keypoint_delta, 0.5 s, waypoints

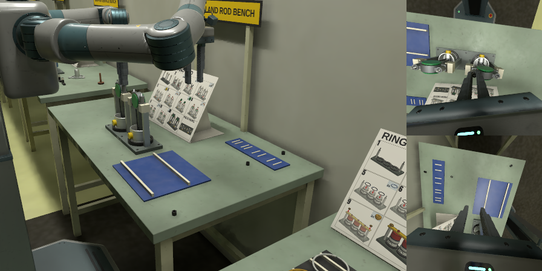R -27 277 1166, 0 100 0, -83 1 -56, 36. L -335 366 1477, 0 100 0, -75 0 66, 12. Base. Camera 604, 0 38 92, 100 -1 0

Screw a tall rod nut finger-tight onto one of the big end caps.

R501500500499499501498499501 L500500501516501496483501502 B501500500
